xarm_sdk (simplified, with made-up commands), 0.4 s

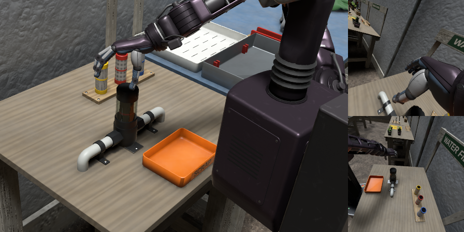R 444 48 235, -1 38 -92, 70 66 27, 68, tips 13 -1 104, 18 80 105, 3 80 105, -10 80 102, -24 81 90. Camera -293 624 765, 57 -61 -55, -67 -73 11
arm.set_servo_cartesian([444.3, 47.8, 235.3, 163.9, -16.1, 137.9])
arm.set_gripper_position(722)
arm.move_thumb(12.5, -1.3, 104.4)
arm.move_index(17.7, 79.9, 105.3)
arm.move_middle(3.4, 79.6, 105.2)
arm.move_ring(-10.5, 80.0, 102.2)
arm.move_little(-23.7, 80.7, 89.6)

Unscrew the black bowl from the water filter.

arm.set_servo_cartesian([484.2, 22.1, 236.4, 189.9, -18.6, 92.0])
arm.set_gripper_position(719)
arm.move_thumb(12.7, -1.5, 104.8)
arm.move_index(17.6, 80.0, 105.3)
arm.move_middle(3.4, 79.8, 105.2)
arm.move_ring(-10.5, 79.9, 102.2)
